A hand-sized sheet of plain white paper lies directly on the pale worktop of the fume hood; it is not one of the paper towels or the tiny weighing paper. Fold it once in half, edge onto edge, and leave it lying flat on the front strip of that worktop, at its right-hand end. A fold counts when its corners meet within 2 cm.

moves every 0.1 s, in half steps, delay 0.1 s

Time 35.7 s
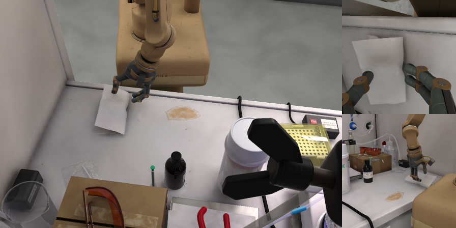C550 R476671409463593502593537495043t500456622i510514623m490514623e492574436

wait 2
R502502477500498500500
R506504457500496500500
R500508443500496500500
R492514437
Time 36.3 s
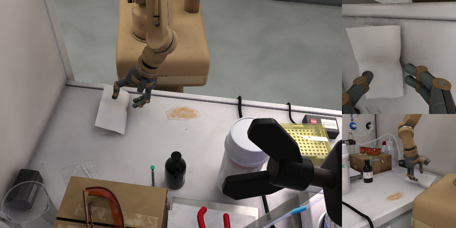C550 R477672402463593502593537496043t500456622i510514623m490514623e493575433

R484520446499500498500
R483524460499500496500
R484524480498500491500
R487522493499500486500
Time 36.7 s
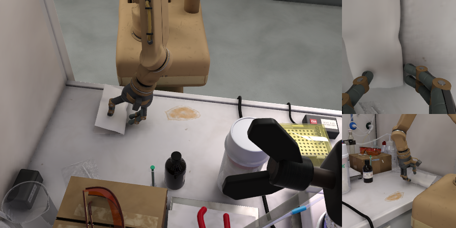C550 R474676392465594502594535497043t500456622i510514623m490514623e492582425

R489516499498500478500
R492510499499500473500
R493506501499500470500
R494504499498500468500
